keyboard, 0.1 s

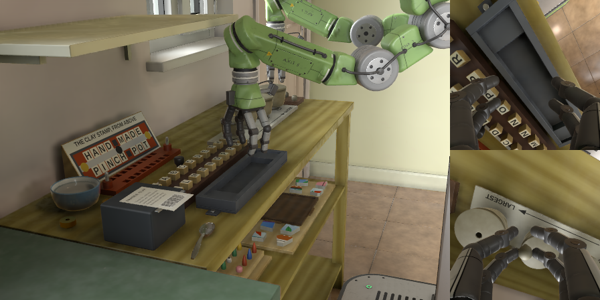R 160 315 1725, 1 100 1, 2 1 -100, 16, tips 19 -16 147, 18 16 146, -18 17 147, -18 -17 147. L 40 375 1189, 0 100 0, 52 0 -86, 73, tips 19 45 146, 18 -44 146, -18 -44 146, -18 45 146. Base. Camera 453, -1 31 95, 100 3 0

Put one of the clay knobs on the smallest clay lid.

R> a11 f1 s20 ring 0 0 -1
